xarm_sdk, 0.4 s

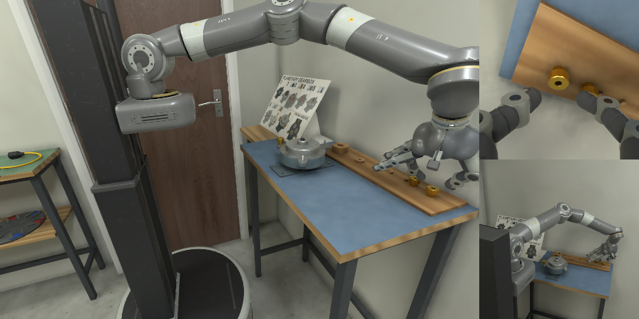R 738 -346 57, 35 22 -91, -50 86 1, 38, tips 0 -32 176, 30 125 157, 0 30 178, -30 119 162. Camera 176 -758 372, 15 90 -41, 98 -19 -7
arm.set_servo_cartesian([738.0, -345.5, 57.3, 179.4, 24.5, -149.9])
arm.set_gripper_position(214)
arm.move_thumb(0.0, -32.1, 175.9)
arm.move_index(30.3, 124.9, 156.8)
arm.move_middle(0.0, 29.5, 177.9)
arm.move_ring(-30.3, 118.6, 162.3)

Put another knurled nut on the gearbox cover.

arm.set_servo_cartesian([737.3, -345.0, 53.2, 179.6, 24.6, -150.1])
arm.set_gripper_position(215)
arm.move_thumb(0.0, -32.2, 175.9)
arm.move_index(30.3, 125.6, 156.6)
arm.move_middle(0.0, 30.2, 177.8)
arm.move_ring(-30.3, 124.2, 156.6)
